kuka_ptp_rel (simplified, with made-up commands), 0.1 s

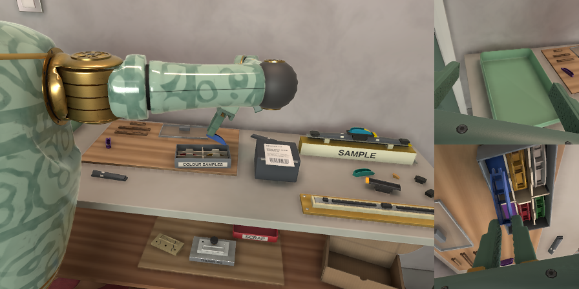R joints 99 86 -98 91 -92 93 64, 433 -462 99, 1 43 -90, -100 2 0, 15. L joints 13 48 54 143 -119 108 -35, 387 337 334, 77 -48 -41, -55 -83 -6, 110. Torso joints 248. Base. Camera -412 -395 522, 87 -9 -49, -8 -100 4

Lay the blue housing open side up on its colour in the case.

R: PTP_REL {A1 -0.03, A2 -0.04, A3 -0.02, A4 -0.10, A5 0.03, A6 0.00, A7 -0.07}
R: GRIP(10.9)
L: PTP_REL {A1 0.04, A2 0.04, A3 -0.10, A4 0.02, A5 -0.04, A6 -0.04, A7 0.08}
